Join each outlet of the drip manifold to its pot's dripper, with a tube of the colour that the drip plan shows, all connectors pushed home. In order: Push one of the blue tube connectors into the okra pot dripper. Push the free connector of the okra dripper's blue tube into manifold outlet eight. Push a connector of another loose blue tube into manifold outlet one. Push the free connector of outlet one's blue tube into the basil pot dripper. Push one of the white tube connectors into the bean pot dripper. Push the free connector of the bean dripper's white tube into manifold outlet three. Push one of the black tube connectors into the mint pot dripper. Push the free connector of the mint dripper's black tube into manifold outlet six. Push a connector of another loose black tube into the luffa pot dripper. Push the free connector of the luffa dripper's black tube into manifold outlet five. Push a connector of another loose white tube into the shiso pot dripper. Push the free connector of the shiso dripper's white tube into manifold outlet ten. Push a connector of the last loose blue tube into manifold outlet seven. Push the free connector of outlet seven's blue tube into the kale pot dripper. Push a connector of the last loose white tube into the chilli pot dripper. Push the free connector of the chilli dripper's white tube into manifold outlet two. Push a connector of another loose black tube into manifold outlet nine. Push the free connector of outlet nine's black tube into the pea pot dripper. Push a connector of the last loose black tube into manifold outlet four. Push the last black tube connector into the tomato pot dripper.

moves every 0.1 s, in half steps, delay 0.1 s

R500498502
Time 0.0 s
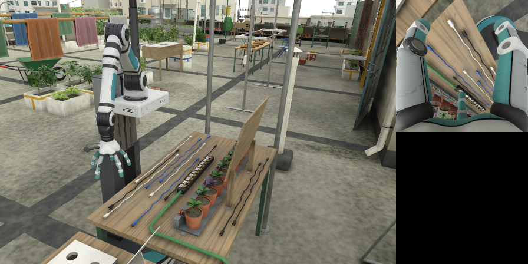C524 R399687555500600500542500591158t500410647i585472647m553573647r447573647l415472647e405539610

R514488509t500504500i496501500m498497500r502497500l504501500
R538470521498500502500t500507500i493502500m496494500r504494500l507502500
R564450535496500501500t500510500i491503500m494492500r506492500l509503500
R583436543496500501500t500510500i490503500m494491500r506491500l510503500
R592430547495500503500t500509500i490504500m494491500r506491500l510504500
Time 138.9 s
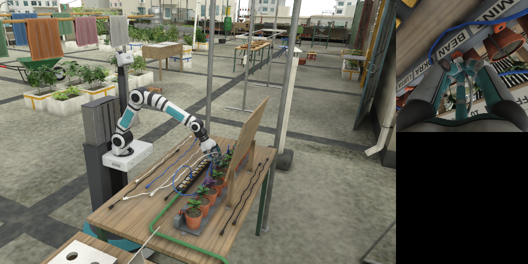C524 R534723640552583477575444464004t500494644i509499646m509507645r491508646l491499646e412636687

R503542497
R503548497
R505552495
Rt500530472i457512450m471465451r529465451l545511449
R507546495t500528476i460511456m472467457r528467457l542510455
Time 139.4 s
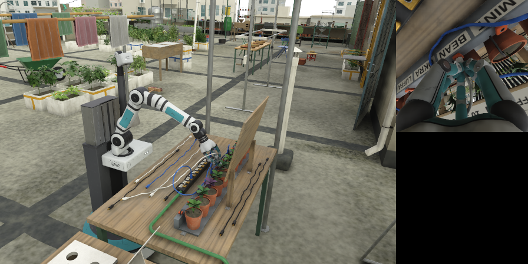C524 R534724640553582477574443465004t500495643i509499645m509507645r491508646l491500646e413637686

Rt500525480i463510463m474470464r526469464l539509462
Rt500522483i466509469m476473469r524472469l536508468
Rt500518487i470508475m479476475r521476475l532507474
R505534495t500515490i474506480m481480480r518480480l527506479
R505520495t500512493i478505485m484483485r516483485l523505484
R503512497t500508495i483503488m487487488r513487488l518503487
R500508498t500495500i497499496m496499496r504499496l503499495
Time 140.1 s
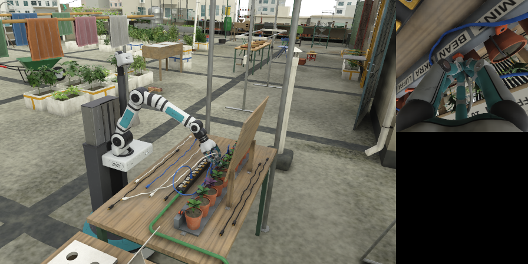C524 R534724640552583477575444464004t500494644i510499646m509507645r491508646l490499646e413637686

R498506498t500483502i512494500m504511500r496511500l489494499
R498502498t500480503i515493501m506514502r494514502l485493501
R494490501t500483503m507516503r493515503l485493502
R487474503t500493501m505511502r492516504l491497502
R478458505m502504501r492516504
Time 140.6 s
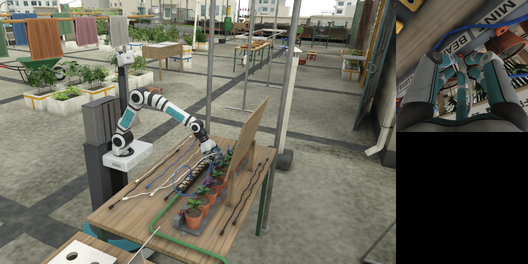C524 R534723640550583478575445464033t500474647i523492646m516520647r487517645l476492646e412637687

R469448511i501500500m499500500r495510502
R460436516
R453428518
R453426518r500501500
R455432519r502496499
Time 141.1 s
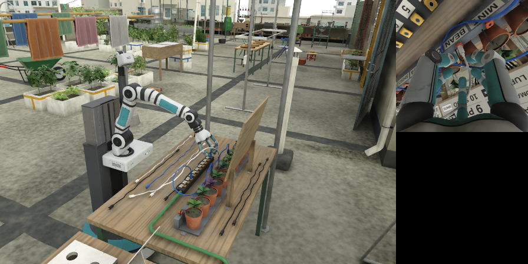C524 R524707644551583478575444464043t500473647i525492647m516522647r481529648l474492647e400632691

R468454513r503494499
R485480505r503494499
hold
Rr501497500
hold
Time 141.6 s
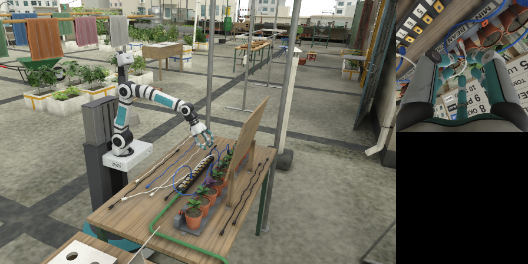C524 R519699646551583478575445464038t500473647i525492647m515522647r484523647l474492647e393630694

hold
R476480507497496497500r500500499
R451460516493492496500t500496500i504499500m502503500r498503500l497499500
R424442518486484499500
R409436513479476502500l497499500
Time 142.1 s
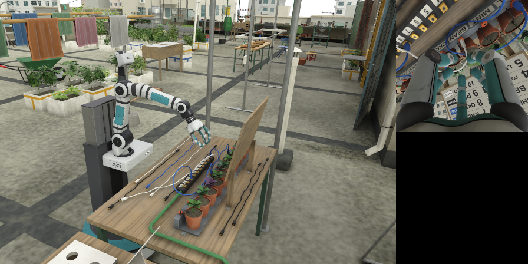C524 R512694649553582477576442470040t500472647i526492647m516523647r483522646l473492647e386629696

R411432493472474504500
R423434469470476508500
R438440437469480511500
R450446413471484512500
R450458401474490515500
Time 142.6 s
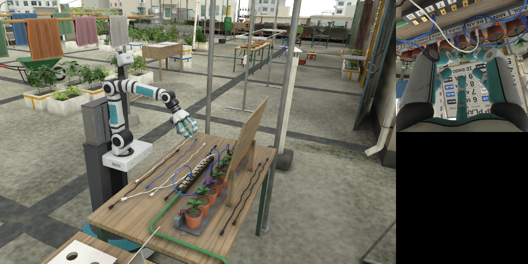C524 R491675638554577466583444505045t500469647i529491647m517525647r482524647l471491647e366629705

R442470401476496515500
R433480405480498518500
R424488409482500518500
R419500414485500519500
R413508419487502522500
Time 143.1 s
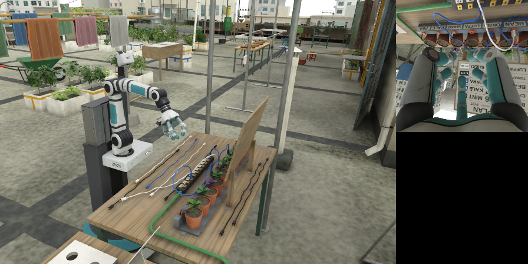C524 R475670615544577455589459517045t500469647i529491647m517525647r482524647l471491647e368629706

R408516426490502525500
R404524436494502525500
R402532443496500526500
R400540453498498526500
R400548463502496527500
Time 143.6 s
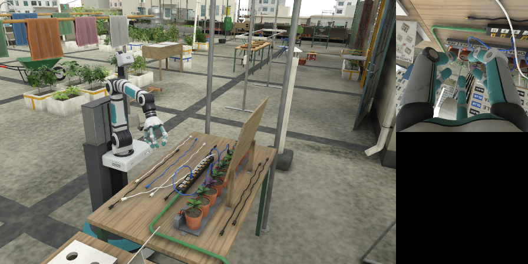C524 R449677597527582450596480519045t500469647i529491647m517525647r482524647l471491647e370629708

R399554473506496528500
R401560484510492531500
R406566489511490531500
R424576475516486530500
R444584457520482529500
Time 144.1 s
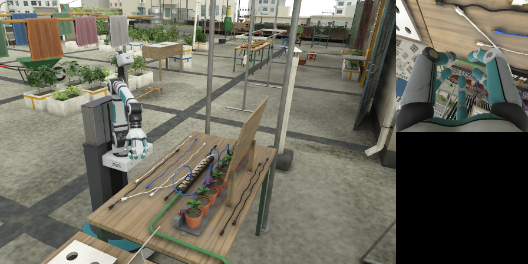C524 R420695590506591460596507529045t500469647i529491647m517525647r482524647l471491647e373628706

R461596446525476528500
R471602448527474526500
R481608457527472525500
R491608467528472523500
R496594481523482515500
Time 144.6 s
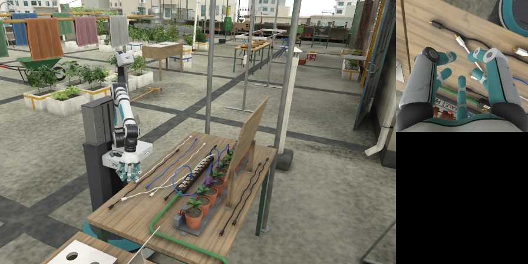C524 R413723578490598484582518555045t500469647i529491647m517525647r482524647l471491647e384631679

R500572490515492507500
R500538498508498502500
R500510502502500500500
hold
hold
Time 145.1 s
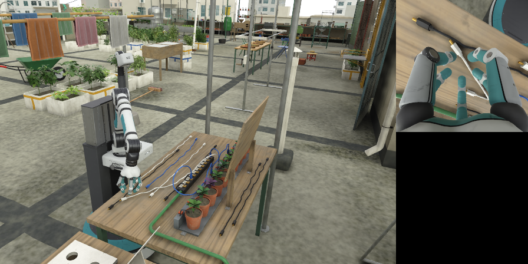C524 R413734577487599491579516559045t500469647i529491647m517525647r482524647l471491647e387633671

hold
hold
hold
R502498502
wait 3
R491504496492500510500
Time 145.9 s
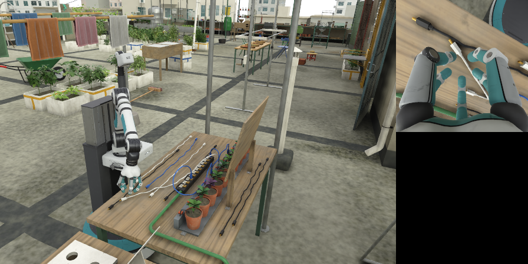C524 R413734577487599490579516559045t500469647i529491647m517525647r482524647l471491647e387633671

R486510491485500521500
R484512488482500525500
R484512488482500525500
R484512488483500523500
R484514490483500523500
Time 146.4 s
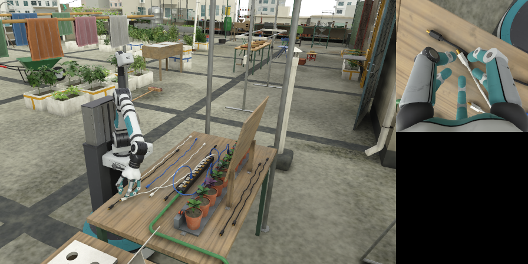C524 R409736574469592477574539555045t500469647i529491647m517525647r482524647l471491647e390634671

R489518493489498514500
R497522497
R498520502
R498516502t500499500i501499500m501501500r499501500l499499500
R494508499t500496500i504498500m503504500r497504500l495498500
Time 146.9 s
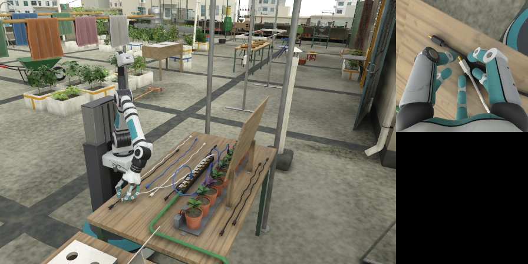C524 R407741573461588471570548553045t500469647i529491647m517525647r482524647l471491647e392635669

R487500495t500493500i507498500m505506500r496506500l493498500
R479498491i506498500m506507500r495508500
R476498488m506507500r495507500l496499500
R474500488r496506501
R476500488m504504501r497505501
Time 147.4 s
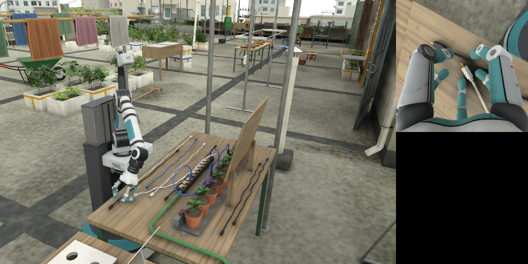C524 R404742570462588471570548553059t500462647i535488647m522530646r478530646l464489647e391635668

R478500489
R481498492t500503500i498501500m501502501r499502501l502501500
R489488493t500506500i495502500m498497501r502496501l506502500
R499478496t500509500i492503500m495494501r505493501l509503500
R513476505504500493500t500511500i490503500m493490500r507490500l511503500
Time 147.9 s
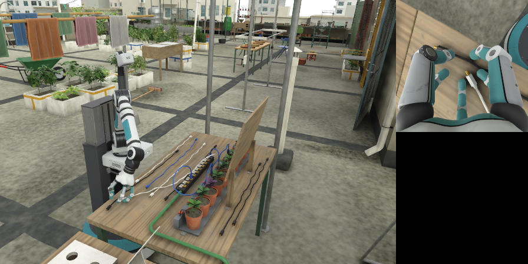C524 R400740568462588471570548553059t500466647i533489647m523532647r477531647l467489647e390635668

R523482517509500486500t500506500i493502500m492490500r508490500l506502500
R528486523514500483500t500506500i495502500m495493500r504495500l506502500
R528488523514502483500i496501500m496495500r504495500
R528488523514502483500t500504498i496501498m497496498r503496498l505501498
R528486521513500480500t500501500i498501500m498497500r502497500l502500500
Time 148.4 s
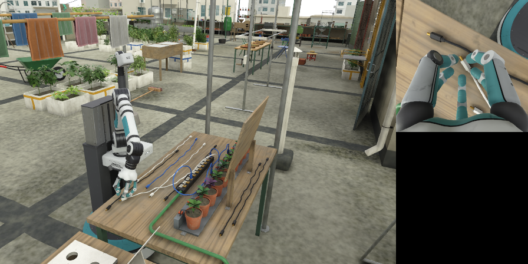C524 R407736573473594481576533556034t500476647i524492647m515521647r485521647l477492647e388634670

R528486521513500480500m499499500r501499500
R526488520512500482500
R515492514508500490500
hold
R500498502
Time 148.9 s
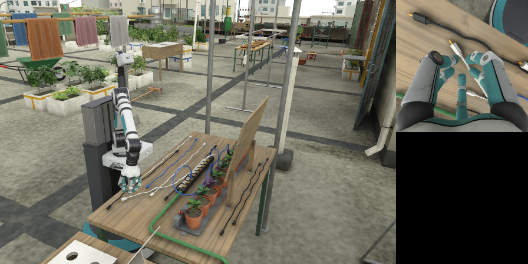C524 R413733577487599490579517559031t500477647i523493647m514519647r486519647l478492647e387633671

hold
R496502499
R486514491500498500500
R473528482
R470530479
R475524484
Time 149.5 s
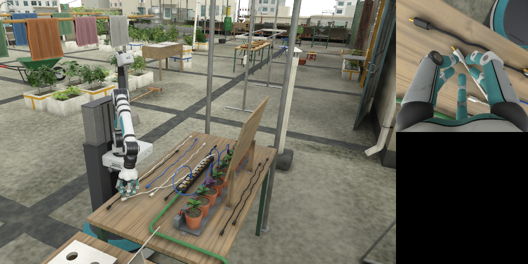C524 R410738575487599490579517559031t500477647i523493647m514519647r486519647l478492647e387634669

R484520490
R493520496
R498522500
R500520502
hold
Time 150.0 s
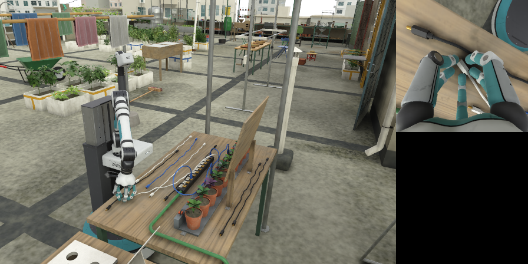C524 R407744572487599490579517559031t500477647i523493647m514519647r486519647l478492647e387636665

hold
R498506502t500500499
hold
Rt500501499i498500499m499499500r501499500l503501499
Ri495501500m497497500r503496500l506502500
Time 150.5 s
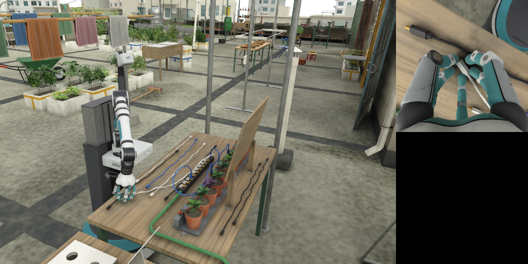C524 R407744573487599490579517559030t500476646i523493647m514518646r487518646l478492647e387636665

Rt500500501
Ri496501500m500501500l505502500
Ri495502500r499501500l506502499
Rt500501499i495502500m501502500l506502499
Ri495502500r499502500l505502500
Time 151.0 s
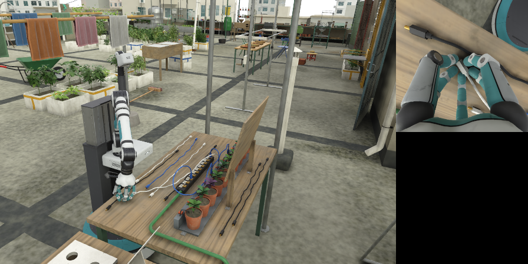C524 R407744573487599490579517559028t500476647i517494647m513517646r489515646l485495647e388636665

Ri499500500l505502500
Rt500504499i496501498m499499500r501498499l503501498
Ri495501497m499498499r502497499l503501497
R500502502
R502498502494500509500
